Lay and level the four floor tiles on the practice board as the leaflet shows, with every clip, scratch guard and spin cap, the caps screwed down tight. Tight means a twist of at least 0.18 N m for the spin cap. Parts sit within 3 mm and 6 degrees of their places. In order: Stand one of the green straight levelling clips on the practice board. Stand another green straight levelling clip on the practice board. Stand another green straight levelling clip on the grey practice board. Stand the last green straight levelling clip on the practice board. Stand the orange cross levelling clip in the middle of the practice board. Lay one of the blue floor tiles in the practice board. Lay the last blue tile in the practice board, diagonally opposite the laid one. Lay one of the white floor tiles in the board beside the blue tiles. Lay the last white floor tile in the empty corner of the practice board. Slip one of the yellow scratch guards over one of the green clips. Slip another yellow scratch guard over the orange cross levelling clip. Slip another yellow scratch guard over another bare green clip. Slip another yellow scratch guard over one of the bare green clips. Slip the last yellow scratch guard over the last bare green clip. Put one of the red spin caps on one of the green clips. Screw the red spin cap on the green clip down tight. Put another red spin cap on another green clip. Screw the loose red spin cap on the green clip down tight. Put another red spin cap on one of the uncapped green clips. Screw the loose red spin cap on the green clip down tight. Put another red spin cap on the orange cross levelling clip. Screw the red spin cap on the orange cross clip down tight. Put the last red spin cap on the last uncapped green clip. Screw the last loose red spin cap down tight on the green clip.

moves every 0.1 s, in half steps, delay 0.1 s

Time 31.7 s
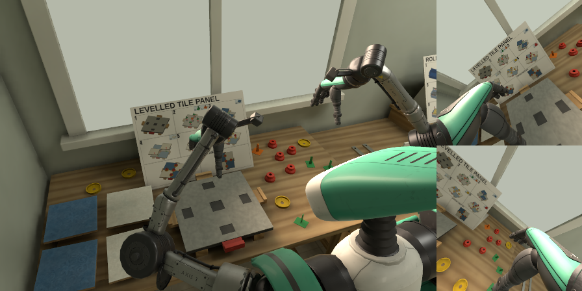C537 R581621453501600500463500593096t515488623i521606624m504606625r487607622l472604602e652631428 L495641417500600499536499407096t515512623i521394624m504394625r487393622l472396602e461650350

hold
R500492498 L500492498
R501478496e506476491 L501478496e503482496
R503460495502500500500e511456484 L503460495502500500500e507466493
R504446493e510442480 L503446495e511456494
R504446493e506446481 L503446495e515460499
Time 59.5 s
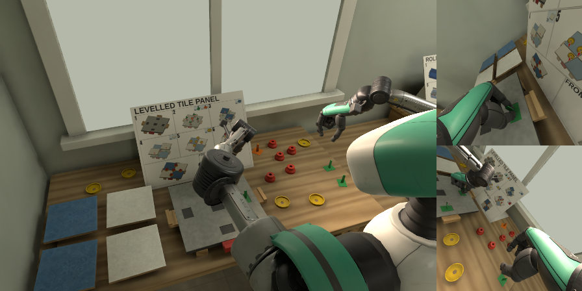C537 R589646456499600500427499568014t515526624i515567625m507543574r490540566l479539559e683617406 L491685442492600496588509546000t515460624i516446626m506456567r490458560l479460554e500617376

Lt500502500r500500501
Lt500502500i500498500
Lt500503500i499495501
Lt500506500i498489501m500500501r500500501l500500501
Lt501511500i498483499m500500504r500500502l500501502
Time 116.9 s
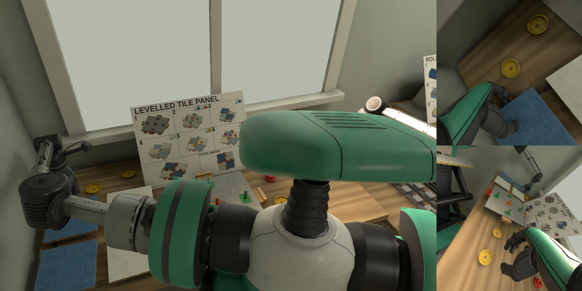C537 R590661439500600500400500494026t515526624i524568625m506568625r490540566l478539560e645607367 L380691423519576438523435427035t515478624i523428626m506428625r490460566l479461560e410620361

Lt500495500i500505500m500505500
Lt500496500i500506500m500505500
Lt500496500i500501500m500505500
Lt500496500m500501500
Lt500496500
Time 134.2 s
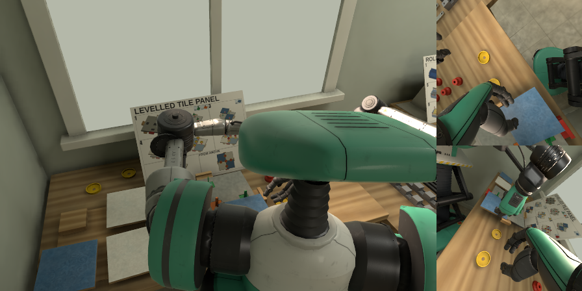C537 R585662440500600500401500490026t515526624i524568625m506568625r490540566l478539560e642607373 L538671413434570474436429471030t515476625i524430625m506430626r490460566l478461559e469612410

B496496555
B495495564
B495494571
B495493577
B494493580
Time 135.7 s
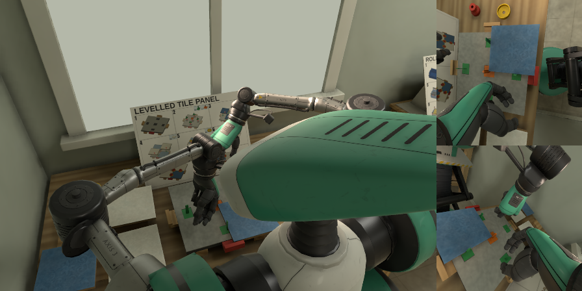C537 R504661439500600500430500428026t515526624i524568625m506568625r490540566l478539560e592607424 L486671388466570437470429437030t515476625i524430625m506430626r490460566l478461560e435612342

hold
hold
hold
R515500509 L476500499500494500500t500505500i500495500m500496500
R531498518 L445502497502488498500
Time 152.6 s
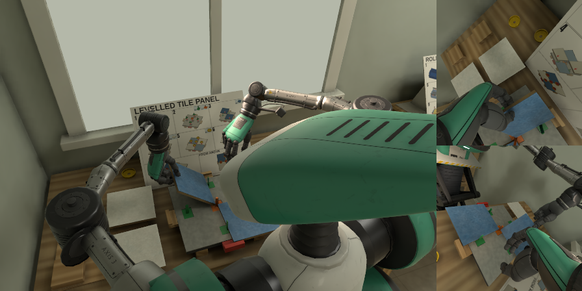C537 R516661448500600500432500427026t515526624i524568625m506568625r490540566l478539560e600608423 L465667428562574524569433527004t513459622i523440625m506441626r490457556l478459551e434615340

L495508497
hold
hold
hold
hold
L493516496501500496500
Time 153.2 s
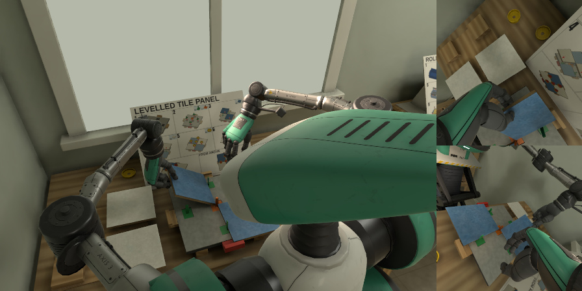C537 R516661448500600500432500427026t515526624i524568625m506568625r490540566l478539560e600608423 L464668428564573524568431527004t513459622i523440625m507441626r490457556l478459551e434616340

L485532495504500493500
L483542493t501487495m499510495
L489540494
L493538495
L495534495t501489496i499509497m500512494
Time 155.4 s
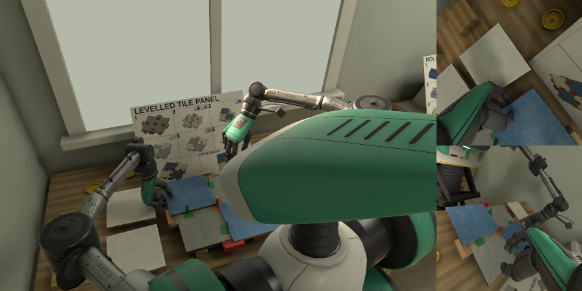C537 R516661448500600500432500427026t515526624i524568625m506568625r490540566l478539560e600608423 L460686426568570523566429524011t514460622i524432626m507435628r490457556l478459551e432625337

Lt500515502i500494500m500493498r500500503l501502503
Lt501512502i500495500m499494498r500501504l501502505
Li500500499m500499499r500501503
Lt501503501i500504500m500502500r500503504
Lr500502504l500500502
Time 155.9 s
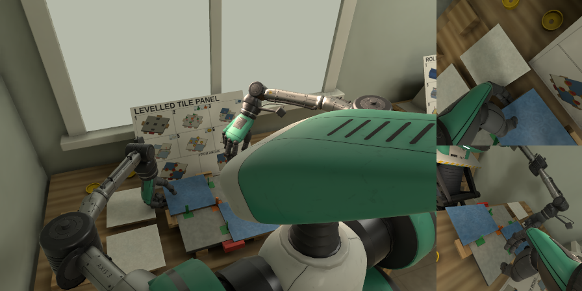C537 R516661448500600500432500427026t515526624i524568625m506568625r490540566l478539560e600608423 L460686426567570523566429524031t515474624i523428625m506429625r490458560l479461556e432625337

L498500498t500501500
L485498495t500501500i500501500r500500502l500500502
L473490491r500500502
L477464491l501500502
L489438496
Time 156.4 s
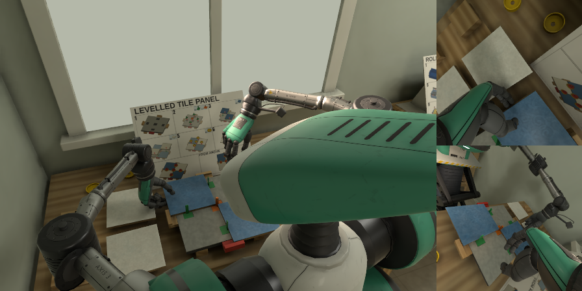C537 R516661448500600500432500427026t515526624i524568625m506568625r490540566l478539560e600608423 L456685424567570523566429525030t515475624i524431626m506431626r490460565l478461558e430624335

L496428499
L500436500
L502460500
hold
hold
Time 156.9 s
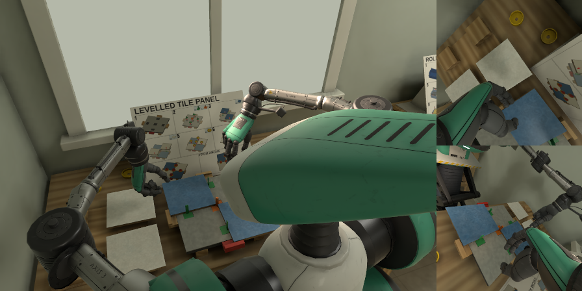C537 R517661448500600500432500427026t515526624i524568625m506568625r490540566l478539560e600608423 L455670424567570523566429524030t515475624i524431626m506431626r490460566l479461559e430619335

hold
hold
L486502477t500503500i500497500m500498500e484494476
L471502451500502502500t500505500i500495500m500495500
L453504427499502504500
L445504416499500506500
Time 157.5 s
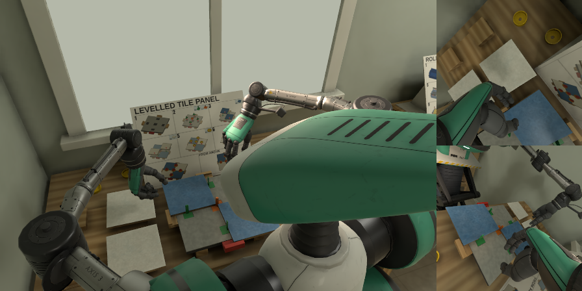C537 R517661448500600500432500427026t515526624i524568625m506568625r490540566l478539560e600608423 L451671418567571522567430524037t515479624i524427626m506427626r490460566l479461559e425618326

L441506407499500506500
L441506407
L441506407497502504500e476496405
L441506407497502505500e483494409
L441506407497502505500e490496408
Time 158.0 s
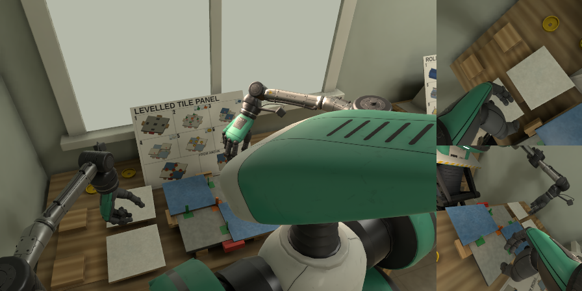C537 R516661448500600500432500427026t515526624i524568625m506568625r490540566l478539560e600608423 L436673394564574522570433524040t515480624i524426626m506426626r490460566l479461559e417618302

L443506409497502504500
L450506423499502504500
L463504442499500504500
L480502467
L494500489
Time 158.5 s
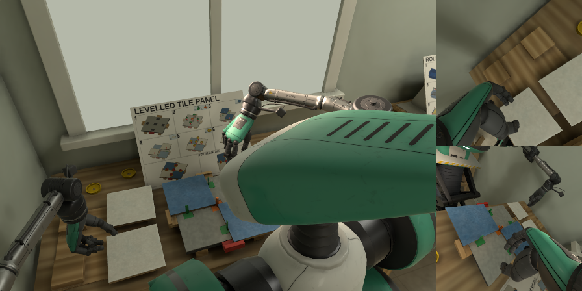C537 R516661448500600500432500427026t515526624i524568625m506568625r490540566l478539560e600608423 L423674374561576521573436524040t515480624i524426626m506426626r490460566l479461559e417618284

hold
hold
hold
hold
L502522498
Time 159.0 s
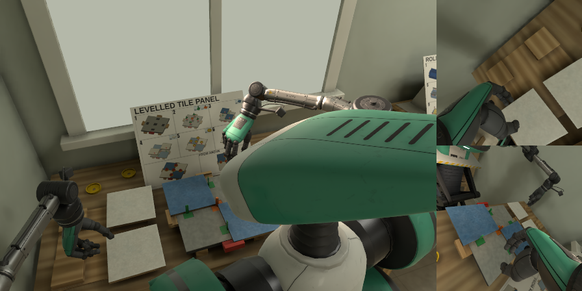C537 R516661448500600500432500427026t515526624i524568625m506568625r490540566l478539560e600608423 L423675373561577521573436524040t515480624i524426626m506426626r490460566l479461559e417618284

L505544497
L505556497
L505554497
L505548497
L504538499
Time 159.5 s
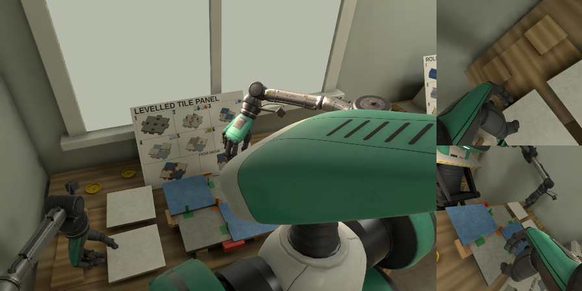C537 R516661448500600500432500427026t515526624i524568625m506568625r490540566l478539560e600608423 L424687373561576520572436524040t515480624i524426626m506426626r490460566l479461559e417622284

L506522501
L509510504
L511502504
L511500504
hold
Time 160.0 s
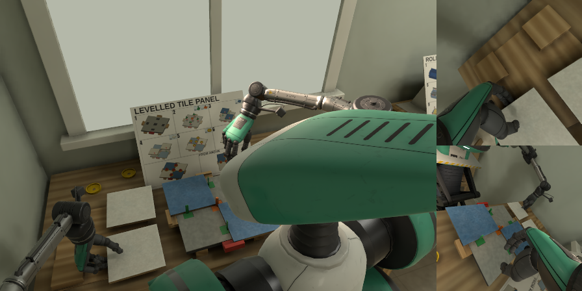C537 R516661448500600500432500427026t515526624i524568625m506568625r490540566l478539560e600608423 L427691374561577521573436525040t515480624i524426626m506426626r490460566l479461559e417623285

hold
hold
Lt500494500i500506500m500506500
hold
Lt500494500i500506500m500506500
Lt500496500i500501499m500506499
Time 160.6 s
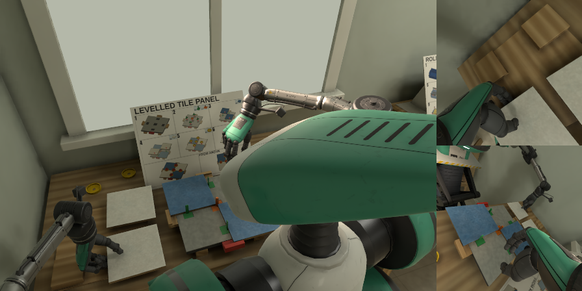C537 R516661448500600500432500427026t515526624i524568625m506568625r490540566l478539560e600608423 L427691374561577521573436525029t515475624i524430626m506431626r490460566l479461559e417623285

Lt500496500m500501499
Lt500496500
Lt500496500m500499500
Lt500496500i500499500
Lt500496500
Lt500496500
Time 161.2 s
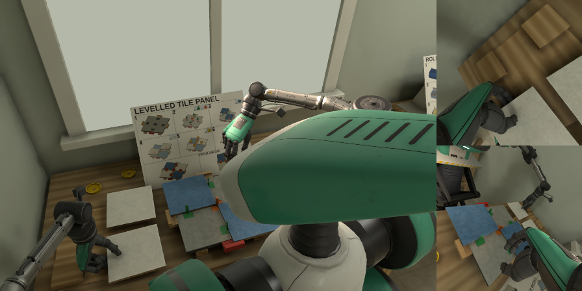C537 R516661448500600500432500427026t515526624i524568625m506568625r490540566l478539560e600608423 L427691374561577521572436525023t515468624i524429625m507431626r490460566l479461559e417623285

Lt500496500
Lt500496500
Lt500496500
Lt500496500
Lt500495498i500503500m500504499
Lt502484493i499509498m499510496r500499498l500500498
Lt503473487i498515496m499516494r500500497
Lt503474487i498515496m499516493l501500497
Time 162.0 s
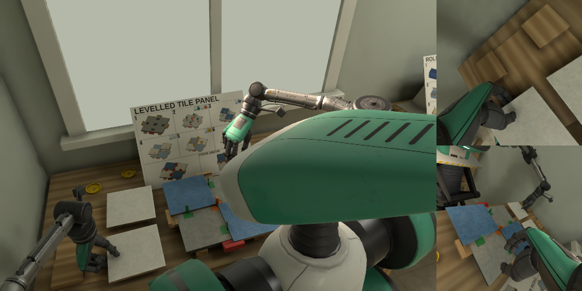C537 R516661448500600500432500427026t515526624i524568625m506568625r490540566l478539560e600608423 L427691374561576521572436524014t515460623i524430625m506432625r490460565l479461558e417623285

Li498515496m499516493r500500497
Lr500500497l501499498
Ll500500498
Lr500500497l500500498
hold
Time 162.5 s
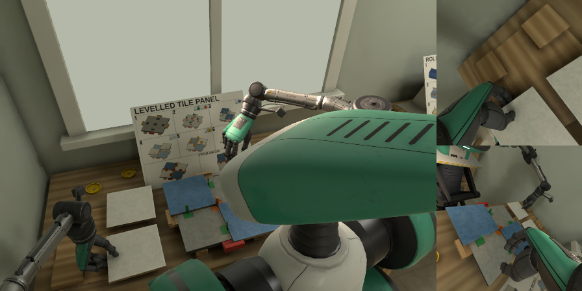C537 R516661448500600500432500427026t515526624i524568625m506568625r490540566l478539560e600608423 L427690374562576521572435524012t515460623i523432625m506433625r490460560l479461554e417623285

Lr500499497l500499498
hold
hold
L500496498r500499499l500499499
L502484498
L504472501
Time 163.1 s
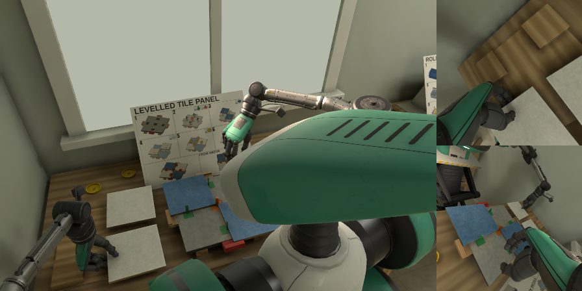C537 R516661448500600500432500427026t515526624i524568625m506568625r490540566l478539560e600608423 L427689374562576521572435524010t515458623i523433625m506434625r490459557l478459552e417622285

L508460502r499499499l500499499e500486502
L511454504e499484504
L517450505e499484506
L523450507499500504500t503479490m500514494r500499499
L527450509499500506500
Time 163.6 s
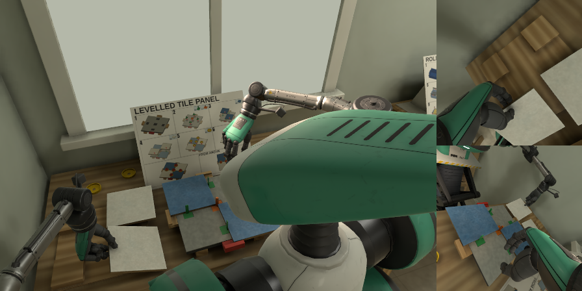C537 R516661448500600500432500427026t515526624i524568625m506568625r490540566l478539560e600608423 L430678375560577521573436525004t515455621i523436624m506436624r490458556l478458551e417619286

L531452510496500509500
L536456513495500515500
L540458514494500519500t503478489i499510497m500513495
L544462515493500523500
L544468513491500523500
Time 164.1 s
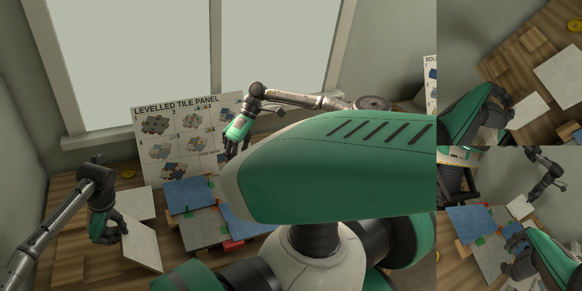C537 R516661448500600500432500427026t515526624i524568625m506568625r490540566l478539560e600608423 L440668378548586517582449527004t515456622i522438624m507438623r490457556l478458551e417615294

L542472514491500523500t502476488
L531474510495500517500
L513472505
L500464498500500502500e503480505
L495450495
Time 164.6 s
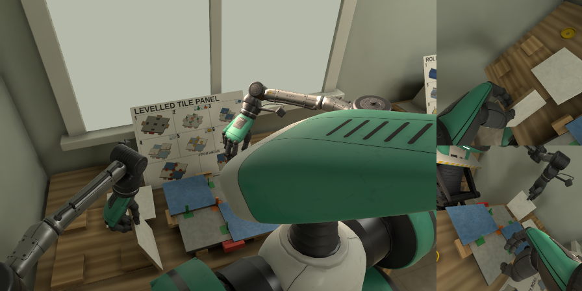C537 R516661448500600500432500427026t515526624i524568625m506568625r490540566l478539560e600608423 L445661380537592513587461529004t516457623i522438624m507439623r490457556l478458551e418611303

L495436497
L495428497
Re500498500 L495424497e507458497
L493428496e510444492
L495444497e509454494
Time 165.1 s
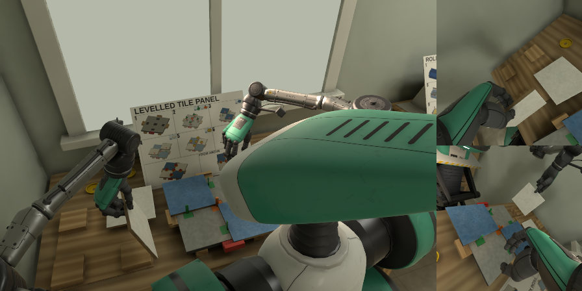C537 R516661448500600500432500427026t515526624i524568625m506568625r490540566l478539560e600608423 L443643379537592513587461529004t516457623i522438624m507439623r490457556l478458551e419602302

L498472498e505480497
Le502494500
hold
Lt500475487m499510496
L514496503
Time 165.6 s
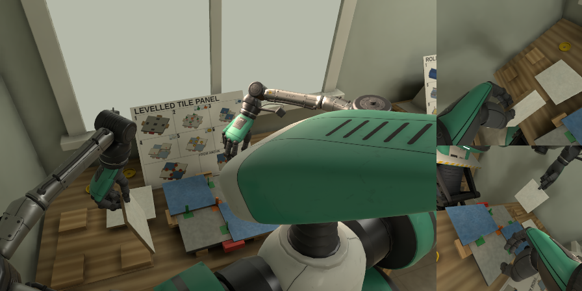C537 R516661448500600500432500427026t515526624i524568625m506568625r490540566l478539560e600608423 L443640379537592513587461529004t516457623i522438624m507439623r490457556l478458551e420599302

L537496509502500500500e507482516
L566496519504502501500e514470531
L589496526506504501500e519470547
L602496531508504502500e523474558
L606496531508504502500e528476565
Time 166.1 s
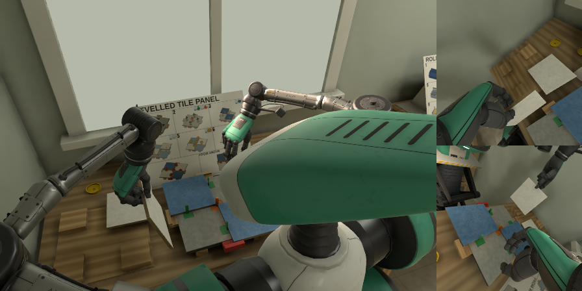C537 R516661448500600500432500427026t515526624i524568625m506568625r490540566l478539560e600608423 L461640385535592515589462526004t515457623i522438624m506439623r490457556l478458551e424593311

L604494531508504502500e533480570
L604496531508506502500e539478569
L597502527508504500500e540482563
L580512520508504500500e533490549
L553524513508502500500
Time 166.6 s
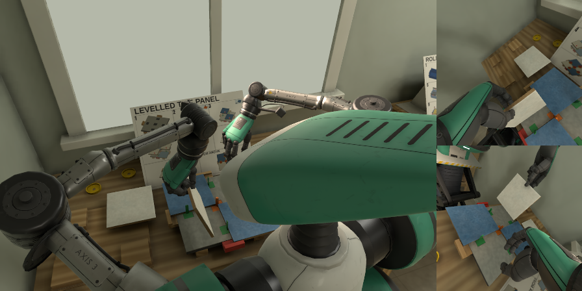C537 R516661448500600500432500427026t515526624i524568625m506568625r490540566l478539560e600608423 L486641393534592520590462520004t515457623i522437624m506439623r490457556l478458551e433588329

L526538503508502502500
L509532498
L501514496
hold
hold
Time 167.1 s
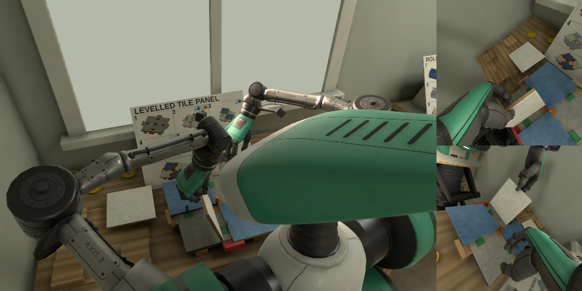C537 R516661448500600500432500427026t515526624i524568625m506568625r490540566l478539560e600608423 L489648393533591523591462518004t515457623i522437624m506439623r490457556l478458551e434590331

L500498498
hold
hold
L500498500
L500498500
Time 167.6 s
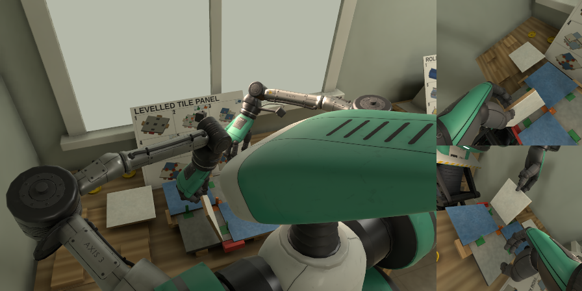C537 R516661448500600500432500427026t515526624i524568625m506568625r490540566l478539560e600608423 L489648393534591523591462518004t515457623i522437624m506439623r490457556l478458551e434590331

hold
Lt500475487i500510497m499510497
hold
L500498498502498498500
L509508498502496498500
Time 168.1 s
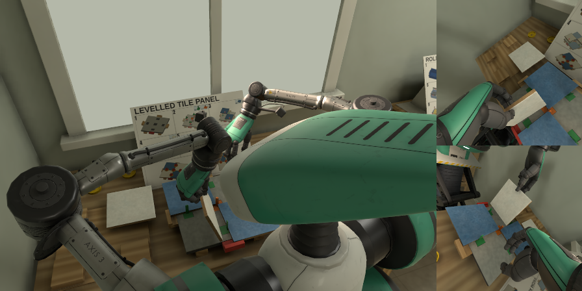C537 R516661448500600500432500427026t515526624i524568625m506568625r490540566l478539560e600608423 L489648393534591523591462519004t514456623i523438624m506438624r490457556l478458551e434591331

L518518500502494498500
L518520500500496498500
L512514500
L506508501
L502502498
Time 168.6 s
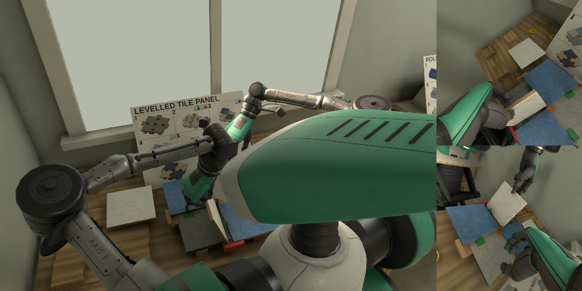C537 R516661448500600500432500427026t515526624i524568625m506568625r490540566l478539560e600608423 L493652394534591525590461521004t514456623i524438624m506438624r490457556l478458551e435592334

L503500495
L504500491
L506500491
L505500495498500498500
L504502503495500497500
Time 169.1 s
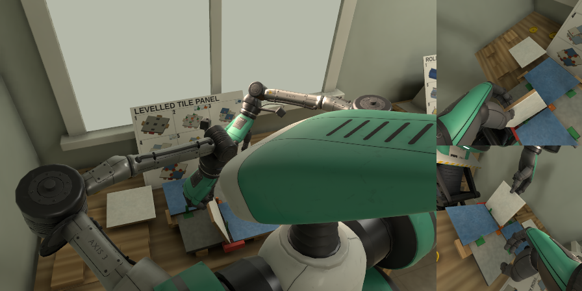C537 R516661448500600500432500427026t515526624i524568625m506568625r490540566l478539560e600608423 L493653392534591524589461521003t514456623i524438624m506438624r490457556l478458551e435592334

L502506509493500496500
L504508513492500498500
L506508511492500498500
L506510509493500496500
L505510507495502497500
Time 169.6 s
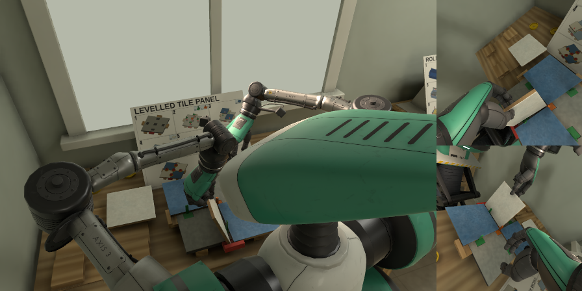C537 R516661448500600500432500427026t515526624i524568625m506568625r490540566l478539560e599608423 L494653395536591518589460524003t515456623i524438624m506438624r490457556l478458551e437593337

L504510503
hold
hold
L497514493499500496500t500478489i499509497m500510497
L488520489498500491500t499480491i499507498m500508498
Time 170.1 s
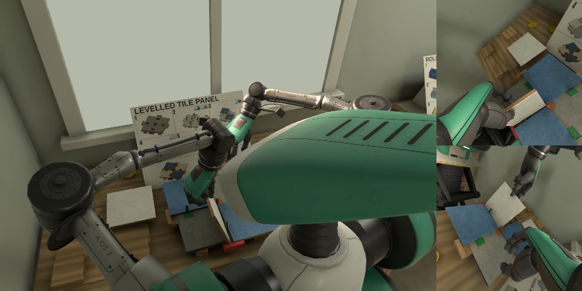C537 R516661448500600500432500427026t515526624i524568625m506568625r490540566l478539560e600608423 L493654396537591517588460524003t515456623i524438624m506438624r490457556l478458551e437594337

L478526487499502485500t499482492i499506498m500507498
L471528484502504482500t498484493m500507498e462524458
L465532481504506480500t498486494m500507498e457528449
L463536480502506478500t497487494i499507498e456536442
L467540481503506476500t497488495e462538444
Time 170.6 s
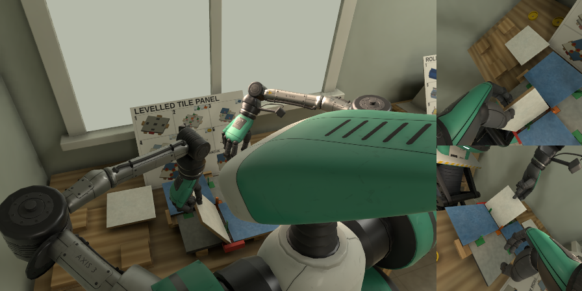C537 R516661448500600500432500427026t515526624i524568625m506568625r490540566l478539560e600608423 L484659393551584518582446521004t516455622i524436624m506437625r490457556l478458551e427600325

L471542484503508476500t497489495
L472542488506506479500
L476542489506504479500t497490496
L487528491t497491496
hold
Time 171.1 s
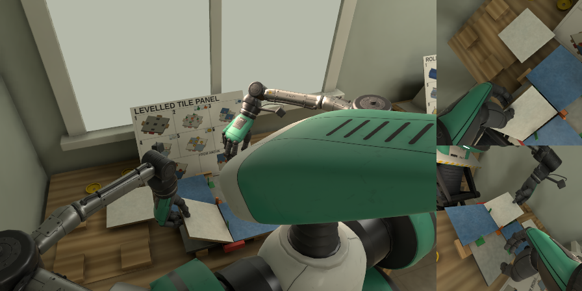C537 R516661448500600500432500427026t515526624i524568625m506568625r490540566l478539560e600608423 L477668390566573519571432515004t515454622i524434624m506436626r490457556l478458551e420609312

hold
hold
L496518497501500494500
L491536496504500491500t497492497
L489544496
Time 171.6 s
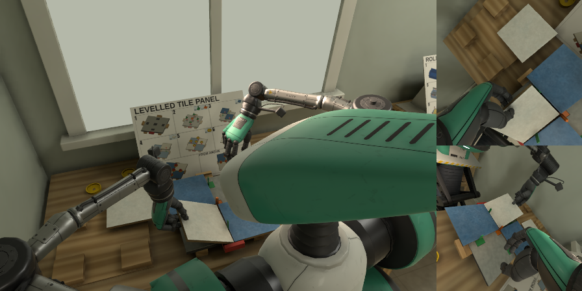C537 R516661448500600500432500427026t515526624i524568625m506568625r490540566l478539560e599608423 L476672389568570520569429515004t515454622i524434625m506436626r490457556l478458551e419612310

L495542497500502498500
L496540497t497494497i498510497m499509495
L498538500
L500534500t498496499m500511495
L500530498
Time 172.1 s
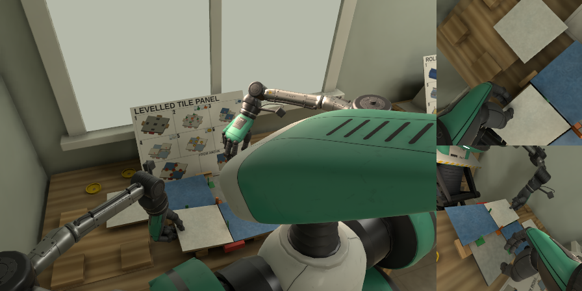C537 R516661448500600500432500427026t515526624i524568625m506568625r490540566l478539560e600608423 L473682389569569520568428514005t514453621i524432625m506434626r490457556l478458551e419616309

L500526498502498502500
L500524498502496502500
L502518498502496502500
L502512498501496504500
L502510498
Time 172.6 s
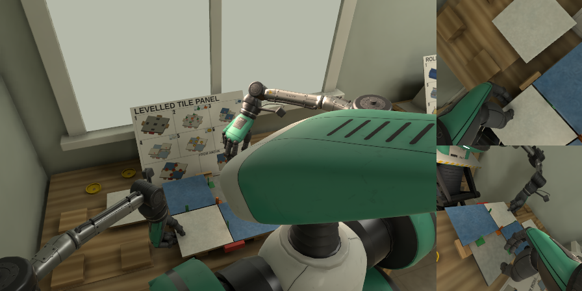C537 R516661448500600500432500427026t515526624i524568625m506568625r490540566l478539560e600607423 L473686389569568523567427515008t513455622i524431625m507434627r490457556l478458551e418618308

hold
Lt501492497i499513496
hold
L500498500500500500500
hold
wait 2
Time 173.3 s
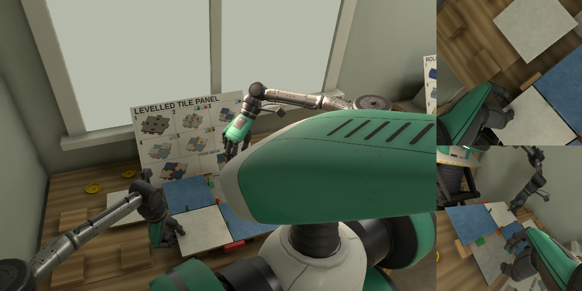C537 R516661448500600500432500427026t515526624i524568625m506568625r490540566l478539560e600608423 L473686389570568523566426516008t514456622i524432625m507435626r490457556l478458551e418618307

hold
L500498500500500500500t502491497m499511494
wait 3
Lt502493498i499509498m499509496
Lt501498499i499503499m500503498
Lt500501500i500499500m500499500
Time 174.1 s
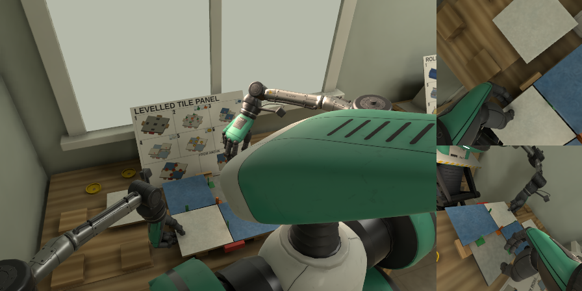C537 R516661448500600500432500427026t515526624i524568625m506568625r490540566l478539560e600608423 L473685389571567523565426516008t514456622i524432625m507435626r490457556l478458551e418619307

Lt500502500i500499500m500499500
L500500500i500499500m500499500
Lt500503500i500499499m500498499
Lt500509501i500495500m500495499r500501501l500501501
Lt501517502i500493500m500495499r500501502l500500503
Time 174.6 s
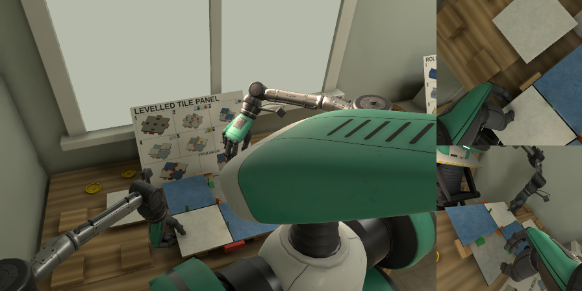C537 R516661448500600500432500427026t515526624i524568625m506568625r490540566l478539560e600608423 L473686389570568523566426516016t514460622i524428625m507430626r490458556l478458551e418618307

Lm500497499r500500505l500501504
Li499499500m500501499r500501504l501502506
Li499503500m499503500r500501507
Li500505500l501500502
L498500498i500505500r500501504l500500502
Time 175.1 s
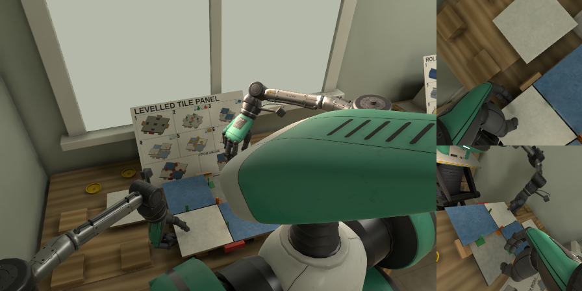C537 R516661448500600500432500427026t515526624i524568625m506568625r490540566l478539560e600608423 L473686389570568523566426516032t515475624i524426625m506430626r490459564l478460558e418618307

L487502493499500506500i500505500m500501500r500500502
L478502489
L480474490499498504500
L489442494l501501501
L496428499
